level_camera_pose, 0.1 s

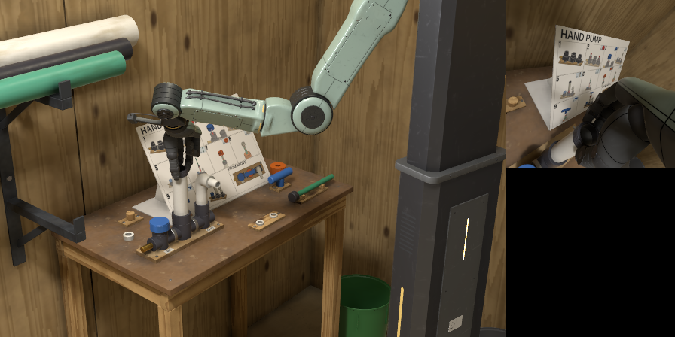R -196 807 1867, 0 100 0, 24 0 97, 36, tips 19 27 149, 30 83 150, 8 81 150, -14 51 67. Base. Camera 1801, 0 40 92, 100 0 0
R451702717500600500524500597036t500500500i500500500m500500500r500500500 B500500500

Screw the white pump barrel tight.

R451702717500600500524500597022t501505499i500498499m500498499
